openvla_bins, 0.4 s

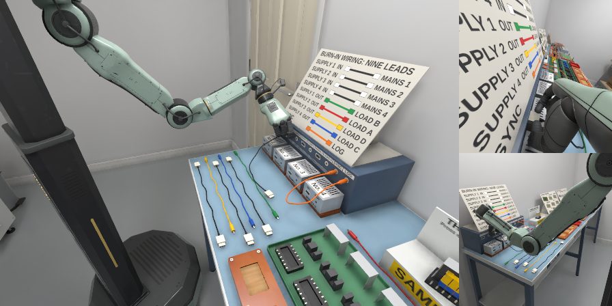R 241 -73 919, 40 75 53, 18 50 -84, 7, tips 18 38 128, 24 74 132, 8 54 75, -13 51 67. Base. Camera 547, -4 -85 -53

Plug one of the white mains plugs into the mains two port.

124 128 127 128 128 128 8 122 111 137 124 146 139 128 128 128 128 128 128 128 128 128
